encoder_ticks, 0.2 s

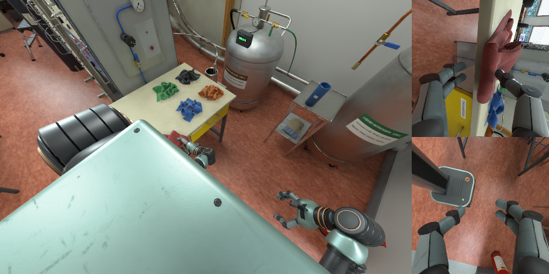R joints -12 6 126 34 -112 -1, 322 -156 922, -5 43 -90, 96 25 7, 55, tips 0 -36 145, 12 35 147, -12 36 147. L joints -11 -4 79 -68 -82 -69, 313 416 777, -2 89 -46, -1 46 89, 52, tips 0 35 146, 12 -34 147, -12 -34 147. Torso joints 803. Base. Head 40 60. Camera 103 43 1548, 38 32 -87, 64 -77 0
1907,2120,3486,2438,772,2040,55,0,-36,145,12,35,147,-12,36,147,1920,2002,2947,1276,1118,1260,52,0,35,146,12,-34,147,-12,-34,147,803,0,0,2048,2504,2730

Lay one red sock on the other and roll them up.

1907,2120,3486,2438,772,2040,55,0,-36,145,12,36,147,-12,35,147,1926,1998,2926,1251,1115,1278,52,0,36,145,12,-34,147,-12,-34,147,803,0,0,2048,2503,2730
